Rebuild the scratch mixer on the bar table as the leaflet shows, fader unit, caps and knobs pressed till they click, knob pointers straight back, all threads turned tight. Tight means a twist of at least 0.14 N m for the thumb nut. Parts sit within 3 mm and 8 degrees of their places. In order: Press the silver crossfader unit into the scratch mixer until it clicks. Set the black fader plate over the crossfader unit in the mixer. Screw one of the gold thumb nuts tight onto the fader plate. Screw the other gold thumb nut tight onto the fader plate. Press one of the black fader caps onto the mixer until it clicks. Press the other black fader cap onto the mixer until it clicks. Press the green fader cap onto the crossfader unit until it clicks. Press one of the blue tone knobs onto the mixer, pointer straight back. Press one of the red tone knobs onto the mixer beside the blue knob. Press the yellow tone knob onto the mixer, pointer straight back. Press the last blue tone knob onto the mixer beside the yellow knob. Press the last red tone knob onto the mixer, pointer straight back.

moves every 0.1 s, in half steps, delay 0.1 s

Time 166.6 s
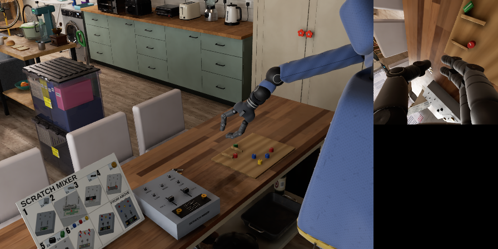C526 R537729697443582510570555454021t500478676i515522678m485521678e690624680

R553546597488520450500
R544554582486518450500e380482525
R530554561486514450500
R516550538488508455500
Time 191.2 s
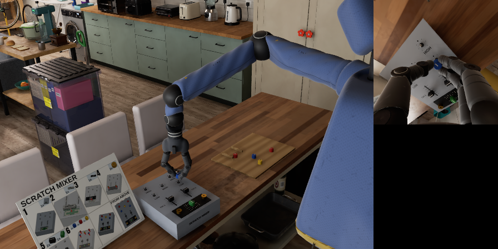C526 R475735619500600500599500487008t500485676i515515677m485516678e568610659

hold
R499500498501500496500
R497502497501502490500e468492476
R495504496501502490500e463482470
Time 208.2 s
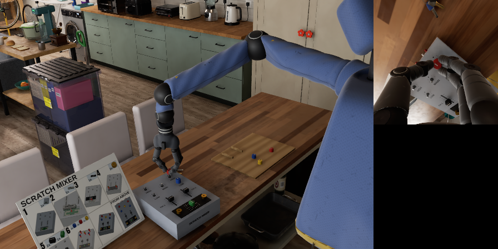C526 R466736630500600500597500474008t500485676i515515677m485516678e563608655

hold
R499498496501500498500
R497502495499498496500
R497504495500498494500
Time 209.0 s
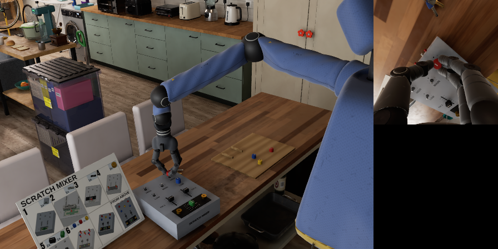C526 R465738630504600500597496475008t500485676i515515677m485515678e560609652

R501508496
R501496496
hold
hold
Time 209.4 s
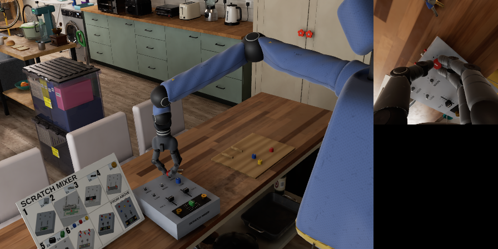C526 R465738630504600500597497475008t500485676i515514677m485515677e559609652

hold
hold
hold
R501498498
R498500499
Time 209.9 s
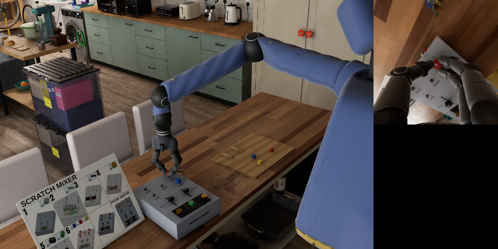C526 R465738630504600500597497475008t500485676i515514677m485515677e559609652

R497500497
hold
R500500494
hold
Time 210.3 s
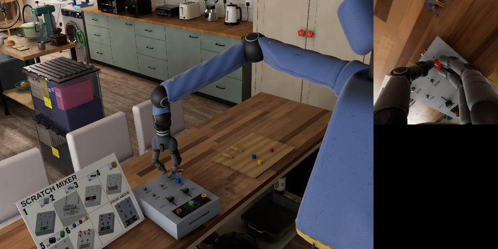C526 R465738630504600500597496475008t500485676i515514677m485515677e559609652

R502500494
R504500495
R506500495
hold
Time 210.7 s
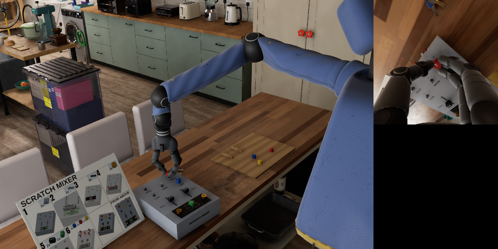C526 R465738629504600500597497475007t500485676i515514677m485515677e559609652

R504498499
hold
R502500501
R499498502
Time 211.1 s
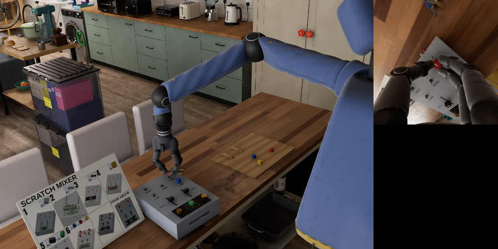C526 R466738630504600500597497475007t500485676i515514677m485515677e560609653

R498498501
R496498499
R497498497
R497498497
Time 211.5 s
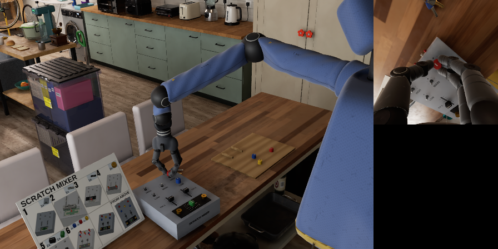C526 R465739630504600500597496475008t500485676i515514677m485515677e560610653

R497498495
R499498496
R501500496
R501504496
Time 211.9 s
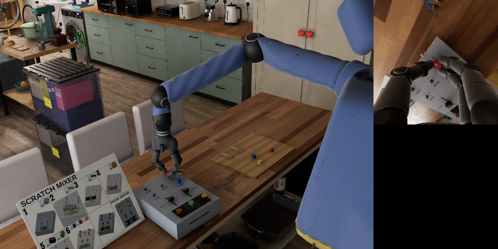C526 R465739630504600500597496475007t500485676i515514677m485515677e559610652

R499506496
R499506496
R499504496
R499502496
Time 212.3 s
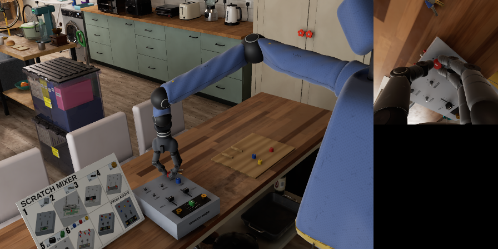C526 R465741630504600500597496475007t500485676i515514677m485515677e559611652

hold
hold
R499502496
R499506496t500517493i500487495m500484494
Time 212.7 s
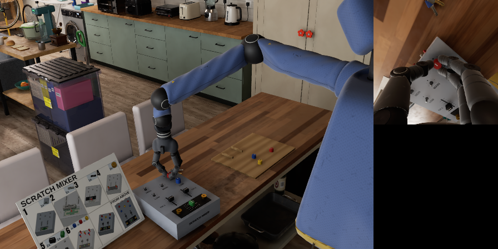C526 R465741630504600500597496475007t500485676i515514677m485515677e559611652

R499508496t500527486i500478491m500476489
R499512496t500529484i500476489m500474487
R499514496t500529484
R499516496
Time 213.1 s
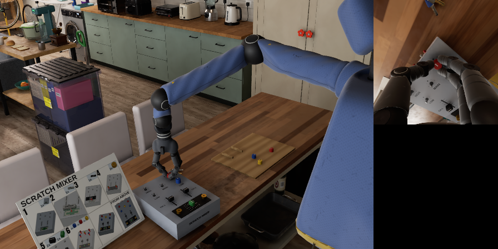C526 R465742630504600500597496475005t500486675i515513677m485514677e559612652

hold
Rt500529483m500476489
hold
R501514496
Rt500522489i500482492m500481492
R501510496t500507497i500494498m500493498
R501506496t500499500i500501500m500501500
R501502496t500498500i500502500m500502500
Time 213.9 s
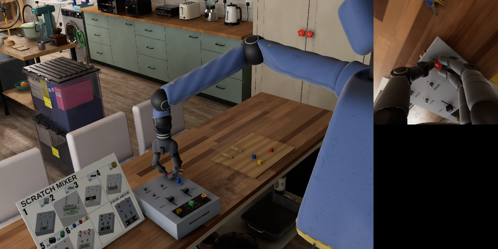C526 R465742630504600500597496475007t500486675i515515677m485516677e559612652

R501500496t500497500i500503500m500502500
R501498496t500497500i500503500m500502500
R500494494m500502500
R500476494i500503501
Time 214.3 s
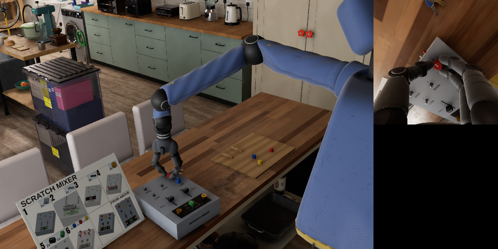C526 R465742630504600500597496475013t500483675i515517677m485519677e559612652

R501458496499500502500
R503448497498500508500m500499500
R507448498495500515500t500498501m500500501e549476533
R513454504492500527500t500497501i500501500m500501500e582474554
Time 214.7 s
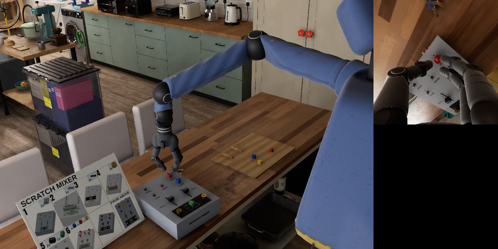C526 R465732630498600499597502475015t500482675i515520678m485519677e566606657

R521460508489500536500t500496501m500502500e614492572
R534472512489502538500t500497501i500502500m500502500
R544482515489504536500m500501501
R551492517489504536500
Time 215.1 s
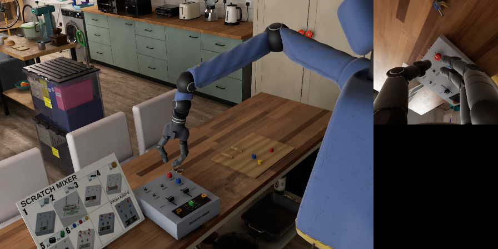C526 R470726632475596493594523474020t500478676i515521678m485521677e585605669

R555498518489506536500
R562500523492506535500t500499500
R566500524492506535500
R568500524492506535500e659558527
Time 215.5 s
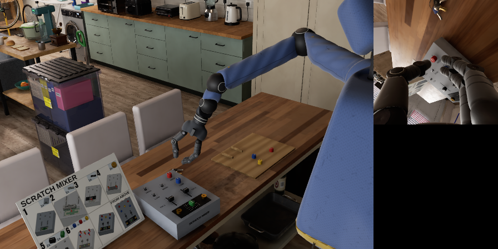C526 R482726637451586488584544468021t500477676i515521678m485521678e616614682

R570504525494506536500e660558516
R572502526495506538500
R577502529497508539500
R582504533498508535500
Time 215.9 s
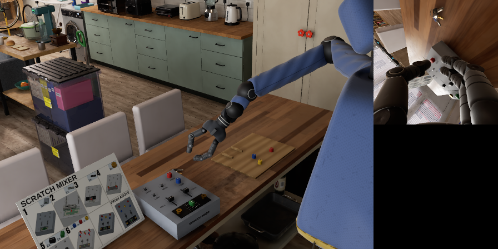C526 R497726643430570488568562462022t500477676i515522678m485521678e650626686

R586502534501510525500
R590502535502510515500e622514476
R590502533502510507500
R588500533504510501500
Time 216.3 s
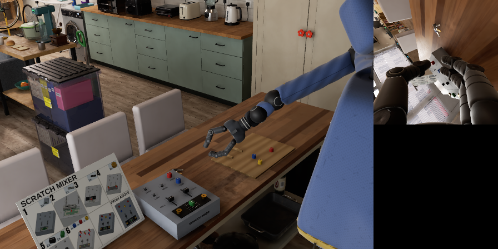C526 R518726652419558495555572457022t500477676i515522678m485521678e685634681

R588500533505512497500
R588500533504512493500
R588498534506510481500e568474474
R585496531503510468500e541466483
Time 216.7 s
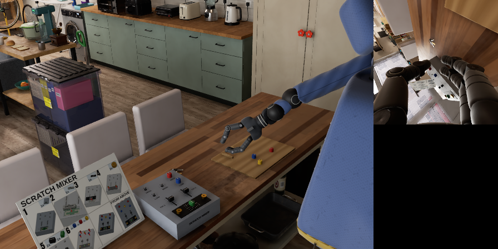C526 R535726659421562503554571455022t500477676i515522678m485521678e700633676

R580502532500512458500e512466493
R580510532499512454500e494464505
R581522535498510451500
R581534535495510448500
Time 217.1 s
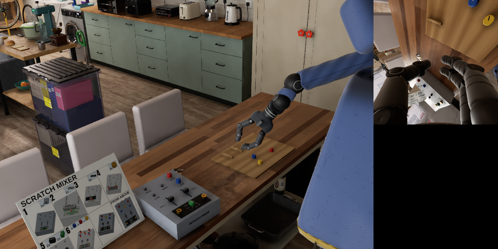C526 R554728667442581509569554451022t500477676i515522678m485521678e706625674

R576544533492510450500
R564550530491508452500
R548554522490506451500
R531552515489504453500e383484536
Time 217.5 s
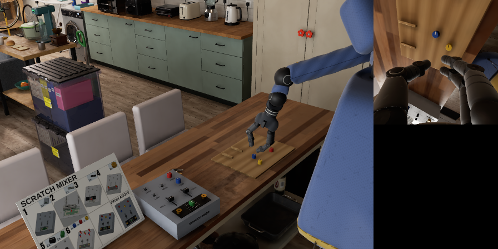C526 R571739675474596506579525445022t500477676i515522678m485521678e697622678

R513548506491502460500
R502540501492502471500
R501528498497500482500
R501518498500500492500
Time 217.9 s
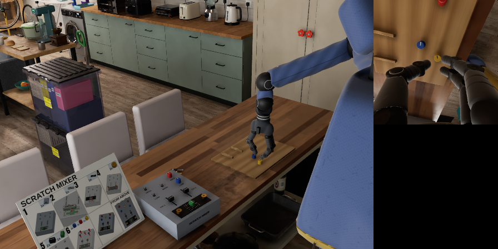C526 R574750677498600500582502442022t500477676i515522678m485521678e676621684

hold
R501500496
hold
hold
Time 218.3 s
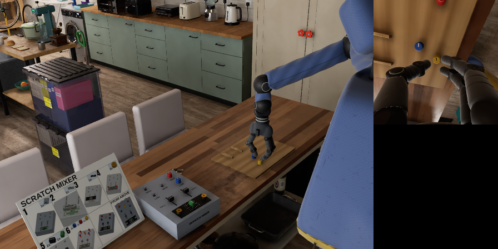C526 R574752677500600500582500443022t500477676i515522678m485521678e672622684

R499502498
R499506498
R500510500
R500512500
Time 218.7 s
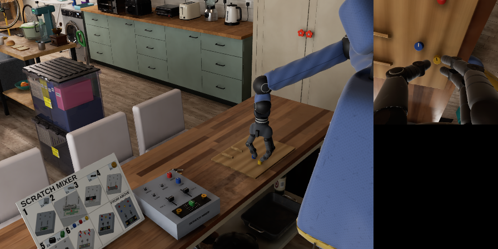C526 R574754677500600500582500443022t500477676i515522678m485521678e671622684

R501514498
R501516498
R501514498
R499510498
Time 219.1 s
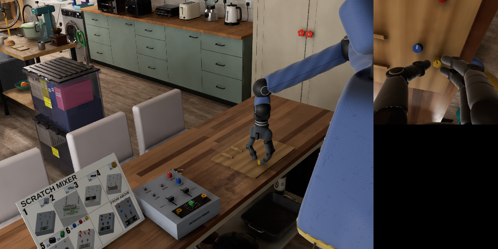C526 R574757677500600500582500443022t500477676i515522678m485521678e671624685

R499508496
R501504496
R501500498
hold
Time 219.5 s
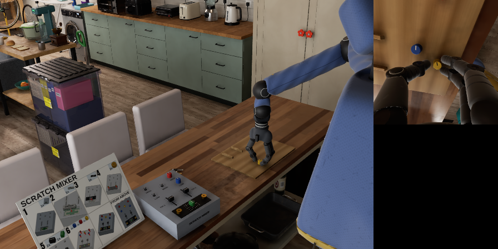C526 R574759677500600500582500443022t500477676i515522678m485521678e670625685

R499498496
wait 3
Rt500504500i500496500m500495500
hold
Rm500495500
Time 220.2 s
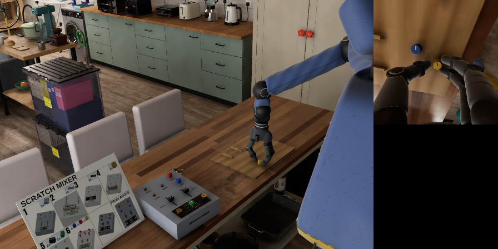C526 R574759677500600500582500443016t500480676i515519678m485518678e670625685

Rt500504501i500496501m500495500
Rt500504501i500496501m500495500
Rt500505500i500495500m500495500
Rt500502499i500498499m500498499
